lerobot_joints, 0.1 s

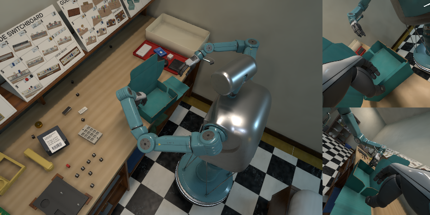R joints 78 87 -70 126 129 -35 -50, 437 -223 952, 18 38 -90, 39 82 43, 50, tips 15 15 124, 21 79 125, 4 79 125. L joints 75 24 -44 76 88 -95 -58, 556 116 899, 0 0 -100, 18 98 0, 30, tips 15 -24 124, 21 -69 125, 4 -70 125. Torso joints 213. Base. Camera 121 792 2017, 23 -53 -81, -86 -50 8
{"right_j1.pos": 77.7, "right_j2.pos": 87.1, "right_j3.pos": -70.2, "right_j4.pos": 125.7, "right_j5.pos": 128.8, "right_j6.pos": -34.9, "right_j7.pos": -49.8, "right_grip.pos": 52, "right_thumb_x.pos": 15.2, "right_thumb_y.pos": 14.6, "right_thumb_z.pos": 124.2, "right_index_x.pos": 21.3, "right_index_y.pos": 79.2, "right_index_z.pos": 125.2, "right_middle_x.pos": 4.2, "right_middle_y.pos": 79.4, "right_middle_z.pos": 125.3, "left_j1.pos": 75.0, "left_j2.pos": 23.6, "left_j3.pos": -43.6, "left_j4.pos": 75.7, "left_j5.pos": 88.0, "left_j6.pos": -95.4, "left_j7.pos": -58.0, "left_grip.pos": 32, "left_thumb_x.pos": 15.2, "left_thumb_y.pos": -24.3, "left_thumb_z.pos": 124.2, "left_index_x.pos": 21.4, "left_index_y.pos": -69.5, "left_index_z.pos": 125.1, "left_middle_x.pos": 4.1, "left_middle_y.pos": -69.6, "left_middle_z.pos": 125.1, "t1.pos": 213.3, "forward.pos": 0.0, "left.pos": 0.0, "turn_left.pos": 0.0}

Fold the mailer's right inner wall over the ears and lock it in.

{"right_j1.pos": 77.5, "right_j2.pos": 87.2, "right_j3.pos": -70.4, "right_j4.pos": 126.0, "right_j5.pos": 128.2, "right_j6.pos": -34.2, "right_j7.pos": -49.2, "right_grip.pos": 52, "right_thumb_x.pos": 15.4, "right_thumb_y.pos": 14.1, "right_thumb_z.pos": 124.2, "right_index_x.pos": 21.3, "right_index_y.pos": 79.4, "right_index_z.pos": 125.3, "right_middle_x.pos": 4.1, "right_middle_y.pos": 79.2, "right_middle_z.pos": 125.3, "left_j1.pos": 76.9, "left_j2.pos": 21.6, "left_j3.pos": -43.0, "left_j4.pos": 76.7, "left_j5.pos": 88.2, "left_j6.pos": -95.4, "left_j7.pos": -55.1, "left_grip.pos": 28, "left_thumb_x.pos": 15.2, "left_thumb_y.pos": -25.8, "left_thumb_z.pos": 124.2, "left_index_x.pos": 21.4, "left_index_y.pos": -67.9, "left_index_z.pos": 125.1, "left_middle_x.pos": 4.1, "left_middle_y.pos": -67.6, "left_middle_z.pos": 125.1, "t1.pos": 213.3, "forward.pos": -0.1, "left.pos": 0.0, "turn_left.pos": 0.0}
